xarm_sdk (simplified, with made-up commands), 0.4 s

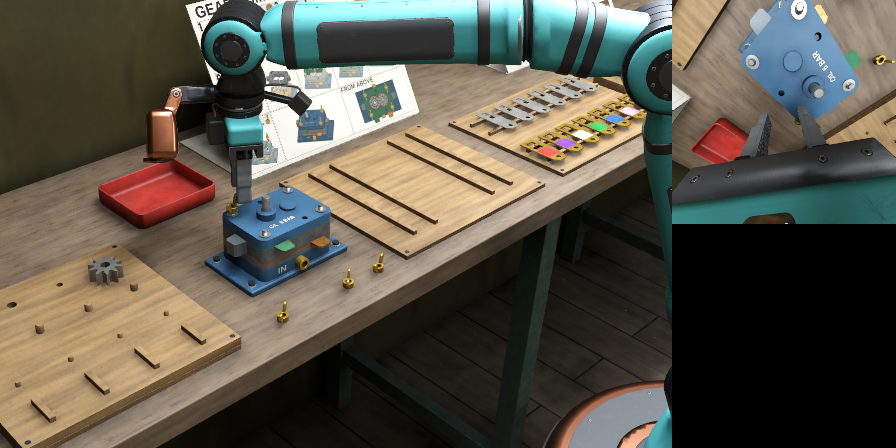R 761 -250 106, 0 0 -100, 0 100 0, 39. Camera 938 950 795, -22 -82 -53, -97 24 3
arm.set_servo_cartesian([761.1, -249.6, 106.0, 179.9, 0.1, -180.0])
arm.set_gripper_position(298)

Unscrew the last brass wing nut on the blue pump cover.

arm.set_servo_cartesian([801.2, -251.1, 110.1, 180.0, 0.0, -180.0])
arm.set_gripper_position(296)
